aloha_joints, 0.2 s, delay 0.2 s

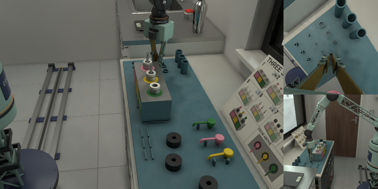R joints 1 54 96 0 29 -36, 853 -14 67, 0 0 -100, 57 -82 0, 11. Torso joints 224. Base. Camera 413 -1088 716, 26 77 -58, 95 -31 0
[0.018, 0.949, 1.684, 0.005, 0.508, -0.625, 0.06, 0.224, 0.000, 0.000, 0.000]

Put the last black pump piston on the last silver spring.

[0.018, 0.913, 1.686, 0.004, 0.542, -0.625, 0.00, 0.224, 0.000, 0.000, 0.000]
